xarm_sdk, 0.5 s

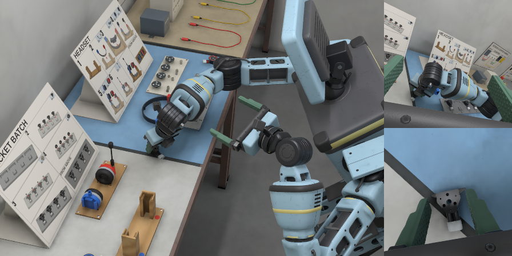R 669 -133 33, 24 -35 -91, -83 -56 0, 46. L 479 149 393, 67 -74 -7, -67 -64 36, 110. Base. Camera 684 1286 1350, -7 -75 -66, -100 7 3
right.set_servo_cartesian([668.6, -133.4, 32.6, -179.8, -25.2, -55.9])
right.set_gripper_position(358)
left.set_servo_cartesian([478.8, 148.9, 392.8, 100.9, -68.3, 31.9])
left.set_gripper_position(850)
base.move(0.0, 0.0, 0.0)

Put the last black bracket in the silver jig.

right.set_servo_cartesian([671.5, -138.4, 20.1, -179.7, -25.2, -55.9])
left.set_servo_cartesian([478.7, 148.9, 392.9, 100.8, -68.3, 31.9])
base.move(0.2, 0.2, 0.0)
